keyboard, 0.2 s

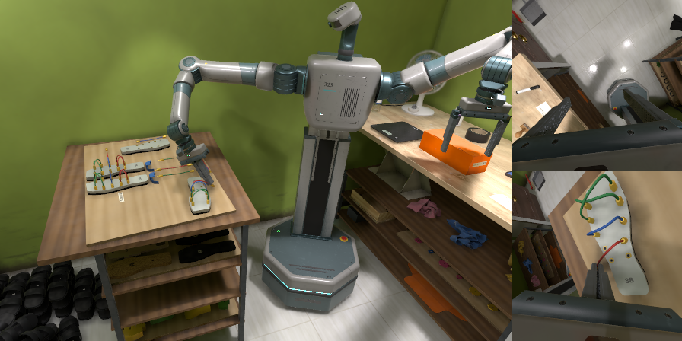R -167 784 1226, 48 87 -8, -84 49 23, 3. L 711 462 974, 0 100 0, -99 0 12, 128. Base. Camera 833, 2 51 86, 100 -4 0

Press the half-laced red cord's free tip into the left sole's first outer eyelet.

R> r12 k3 q1 j2 x2
